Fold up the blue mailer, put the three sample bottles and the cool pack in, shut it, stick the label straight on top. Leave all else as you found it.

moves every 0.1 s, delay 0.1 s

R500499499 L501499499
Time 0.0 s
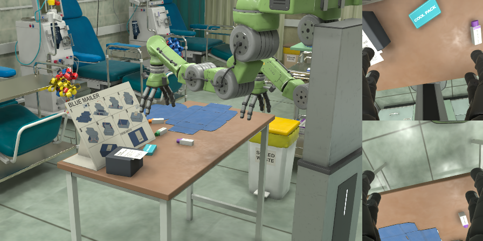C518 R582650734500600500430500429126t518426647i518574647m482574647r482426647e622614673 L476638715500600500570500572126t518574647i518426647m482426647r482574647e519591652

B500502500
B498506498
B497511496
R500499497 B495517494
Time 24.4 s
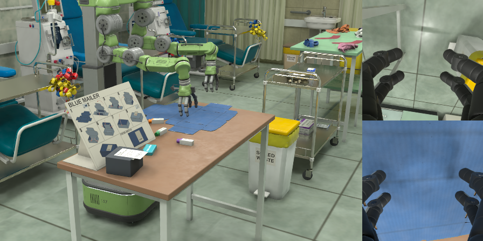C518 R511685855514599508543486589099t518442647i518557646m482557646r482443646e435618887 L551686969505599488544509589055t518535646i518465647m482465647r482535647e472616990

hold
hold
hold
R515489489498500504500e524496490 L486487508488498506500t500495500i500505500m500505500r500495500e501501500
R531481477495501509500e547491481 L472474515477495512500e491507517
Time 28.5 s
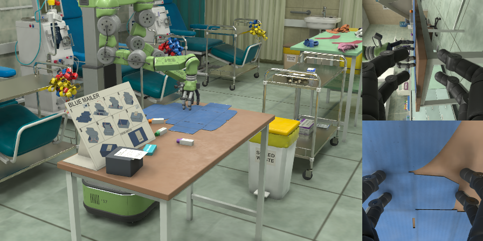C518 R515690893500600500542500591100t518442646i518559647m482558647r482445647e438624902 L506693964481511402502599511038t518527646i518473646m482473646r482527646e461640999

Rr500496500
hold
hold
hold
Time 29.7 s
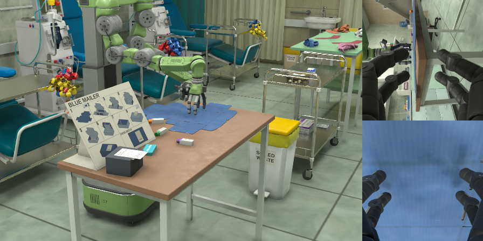C518 R523685857500600501544499590100t518442647i518558646m482558647r482443647e450619887 L506693964481511402502599511038t518527646i518473646m482473646r482527646e461640999

R506504468
R502513489
R499516500
R499513502
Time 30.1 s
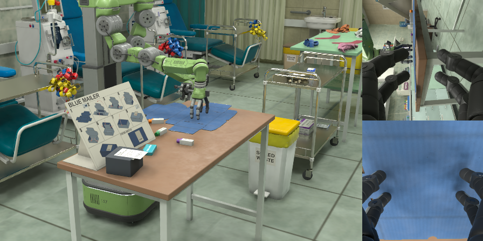C518 R526688846500600501545499589100t518442647i518558646m482558647r482443647e456616879 L506693964481511402502599511038t518527646i518473646m482473646r482527646e461640999

R498508502
R497506505r500499500
R496506510
R494506517t500499500r500501500
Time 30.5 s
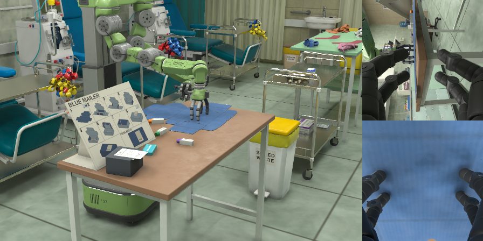C518 R526690847501600500545500589098t518443646i518557646m482558647r482440646e456617880 L506693964481511402502599511038t518527646i518473646m482473646r482527646e461640999

R492506525
R490506531r500504501
R489506537i500503501
R489506540t500501501r500504501
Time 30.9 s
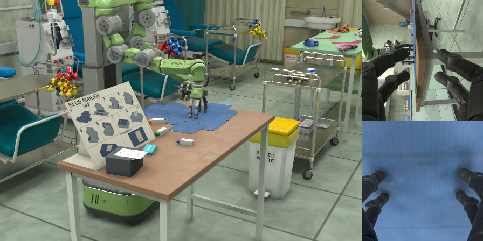C518 R524690857501600500545499589099t518441646i518556646m482558647r482440646e452620885 L506693964481511402502599511038t518527646i518473646m482473646r482527646e461640999

R489506542500499501500r500505501
R488506543t500501500i500503500
R488507543i500503500
R488507542t500502500r500504500
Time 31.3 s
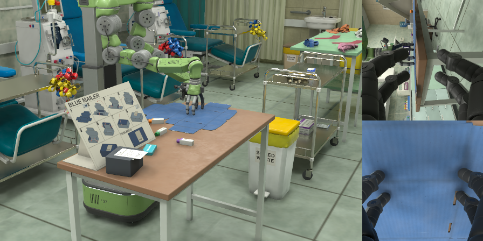C518 R520690873502600500544499590099t518441647i518556647m482558647r482442647e446622893 L506693964481511402502599511038t518527646i518473646m482473646r482527646e461640999

R489507539500499502500i500505500
R489506535
R491506529
R492506523
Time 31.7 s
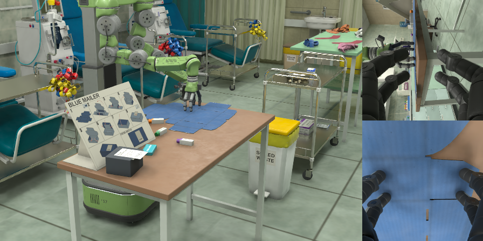C518 R517690888501600500544500590100t518442647i518558647m482558647r482443646e441623899 L506693964481511402502599511038t518527646i518473646m482473646r482527646e461640999

R494506515
R495506510r500503501
R496503505i500498500
R496500503t501502500
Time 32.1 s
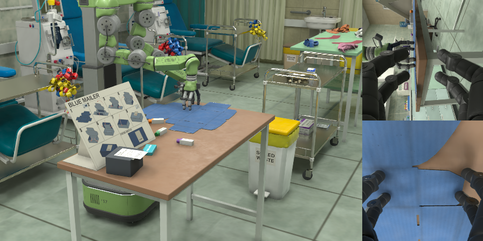C518 R516690893501600500544500590103t518441647i518561647m482557646r482442646e439624902 L506693964481511402502599511038t518527646i518473646m482473646r482527646e461640999

R497497502
R498495502t500500499r500502501
Rt500499500i500499500r500499500
Rr500498500
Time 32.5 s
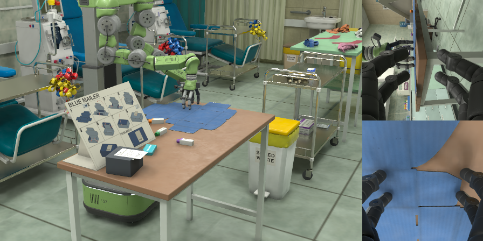C518 R515689894500600500544500590100t519443646i518559647m482558647r482445647e439623902 L506693964481511402502599511038t518527646i518473646m482473646r482527646e461640999

Rr500498499
R499499499
hold
Rr500499500
R498499500
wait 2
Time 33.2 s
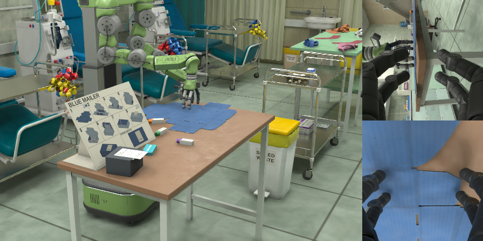C518 R515688894500600500544500590100t519442647i518558647m482558647r482442646e439623902 L506693964481511402502599511038t518527646i518473646m482473646r482527646e461640999

hold
R504497478
R510495456
R512494446
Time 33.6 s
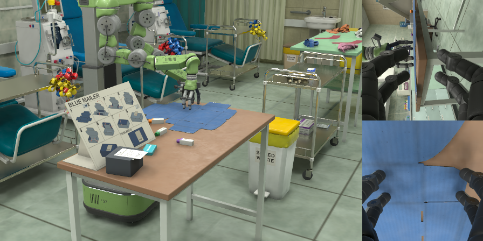C518 R517688888500600500544500590100t519442647i518558647m482558647r482442647e439623901 L506693964481511402502599511038t518527646i518473646m482473646r482527646e461640999

R511495446
R511495447
R511494448
R511494448499501499500
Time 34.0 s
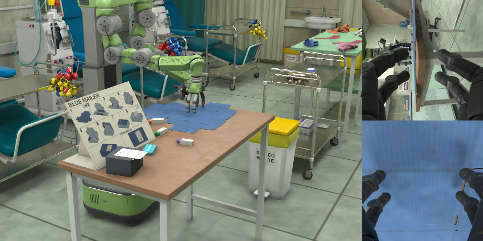C518 R522686865499600501543500590100t519442647i518558647m482558647r482442647e448620891 L506693964481511402502599511038t518527646i518473646m482473646r482527646e461640999

R510496451
R506504469
R502512489
R499516499
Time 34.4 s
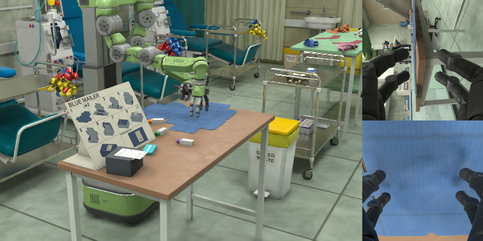C518 R525686848500600501544500590100t519442647i518558647m482558647r482442647e456615881 L506694964481511402502599511038t518527646i518473646m482473646r482527646e461640999

R499514501
R499508503
R498505505
R496505510
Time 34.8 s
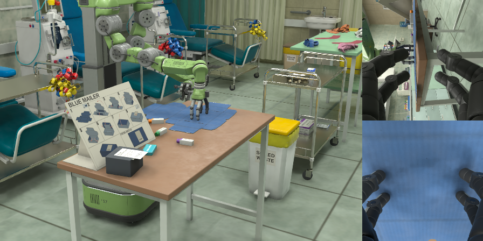C518 R526690849501600500544500590099t519442647i518557647m482558647r482441646e456617881 L506693964481511402502599511038t518527646i518473646m482473646r482527646e461640999

R494505516
R492505524i500502500
R490505530r500502501
R489505534i500503500r500503501
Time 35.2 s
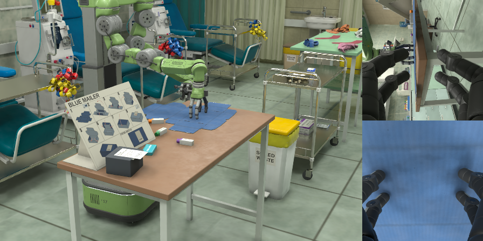C518 R524690855501600500544499590099t519441647i518556646m482558647r482440646e453619884 L506693964481511402502599511038t518527646i518473646m482473646r482527646e461640999

R489505538t499501500e486512519 Le500499500
R489505540500499501500i500503500
R489505540r500504500
R489505540i500503500
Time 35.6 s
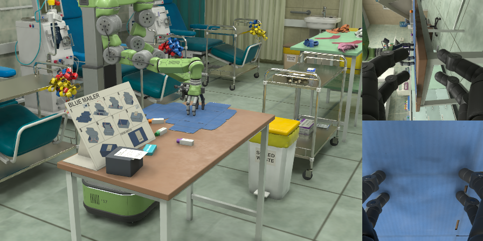C518 R521690870501600500544500590099t518442647i518557646m482558647r482440647e447623892 L506693964481511402502599511038t518527646i518473646m482473646r482527646e461640999

R489505539t501500500r500504500
R489505537
R490505533
R491505527
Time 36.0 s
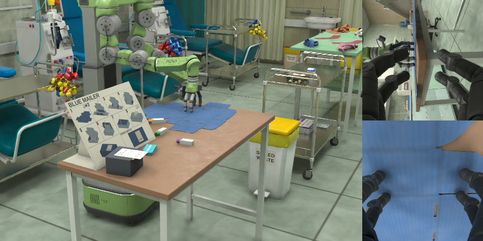C518 R518690885501600500544500590100t519442647i518558646m482558647r482442646e441624898 L506693964481511402502599511038t518527646i518473646m482473646r482527646e461640999

R492505522i500503501m500499500r500502501
R494505515t500501500
R496505509r500503501
R496502505i500501500
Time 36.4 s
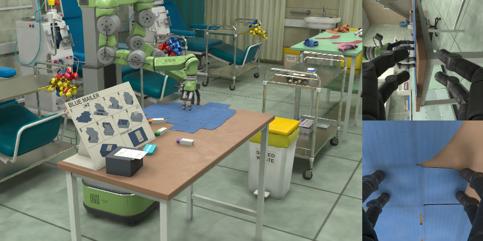C518 R516690893501600500544500590103t519441647i518560647m482557646r482441646e439625902 L506693964481511402502599511038t518527646i518473646m482473646r482527646e461640999

R496499503i500498499m500501500
R497496502
R499494501i500498500r500504501
R499495500i500499500r500499500
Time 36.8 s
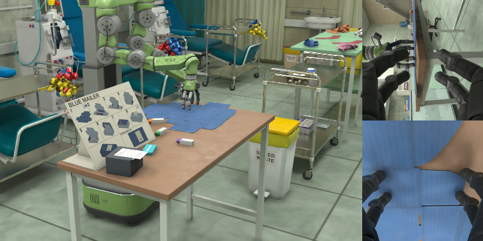C518 R515689894500600500544500590100t519442647i518559646m482558646r482444647e438624902 L507693964481511402502599511038t518527646i518473646m482473646r482527646e461640999

hold
hold
hold
R504497479
R509495458r500499500
